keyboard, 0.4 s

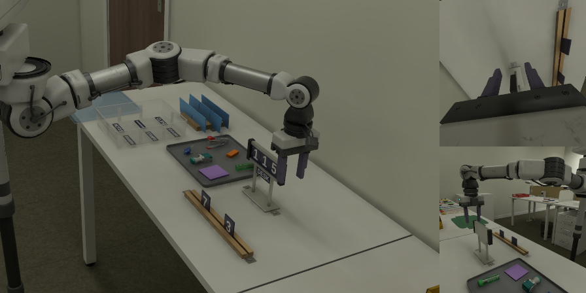R 225 698 1258, 0 100 0, -87 0 -49, 49. Camera 846, 3 45 89, 100 -7 0

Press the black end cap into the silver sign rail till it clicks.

> a1 r28 s17
